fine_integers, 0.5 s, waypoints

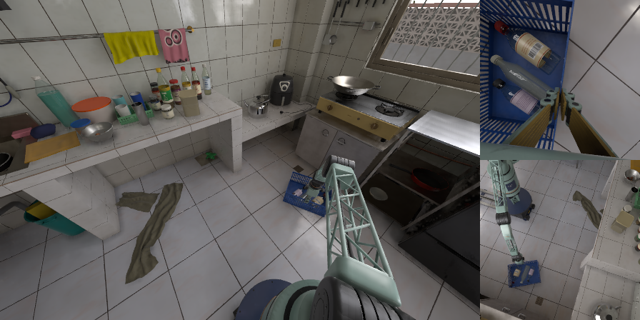R 825 -466 149, 3 -1 -100, -87 50 -3, 4. Base. Head -4 44. Camera 62 204 1450, 72 -5 -69, -7 -100 0
82460,-46650,14903,-15633,27047,-382,359,0,0,0,-682,7670

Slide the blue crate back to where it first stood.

86422,-48877,14807,-15548,26880,-874,35,5,0,0,-679,7670
